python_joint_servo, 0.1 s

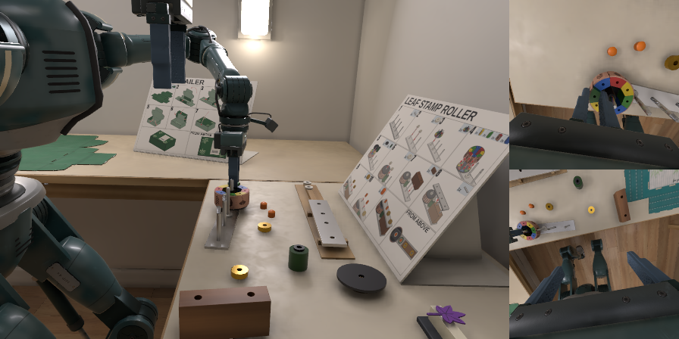R joints 125 46 -91 122 -57 97 -102, 317 -153 305, 0 0 -100, 0 -100 0, 110. L joints 100 39 -114 114 -91 70 -114, 404 147 59, 0 0 -100, -11 -99 0, 17. Torso joints 340. Base. Camera 410 -676 328, 5 96 -28, 100 -4 3
right.servo_j([2.175, 0.808, -1.589, 2.132, -0.992, 1.697, -1.783])
right.gripper.move(0.110)
left.servo_j([1.739, 0.687, -1.997, 1.981, -1.580, 1.221, -1.982])
left.gripper.move(0.017)
torso.move(0.340)
base.move(0.000, 0.000, 0.000)

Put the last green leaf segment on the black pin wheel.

right.servo_j([2.149, 0.797, -1.597, 2.078, -1.026, 1.708, -1.827])
right.gripper.move(0.084)
left.servo_j([1.741, 0.687, -1.996, 1.981, -1.577, 1.223, -1.983])
left.gripper.move(0.032)
